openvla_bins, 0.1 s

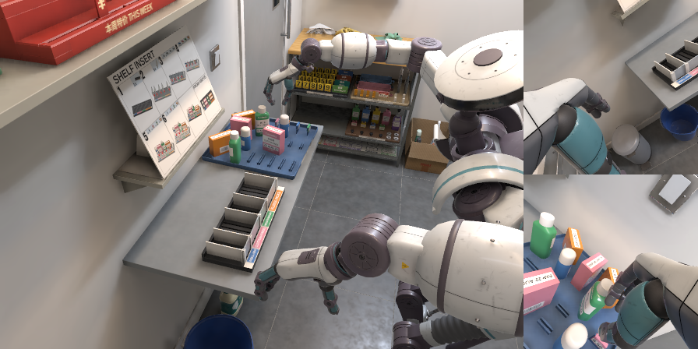R 73 -319 1753, -4 80 60, -100 -7 3, 28, tips 22 34 153, 30 83 154, 6 82 155. L 77 255 837, 0 79 61, 95 20 -26, 119, tips 22 14 152, 30 -130 154, 6 -130 154. Base. Camera 972, 0 -80 -61

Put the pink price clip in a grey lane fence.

127 132 139 127 138 138 46 128 129 128 128 127 128 128 127 128 128 128 128 128 128 128 255 128 128 128 128 128 128 128 128 128 128 128 128
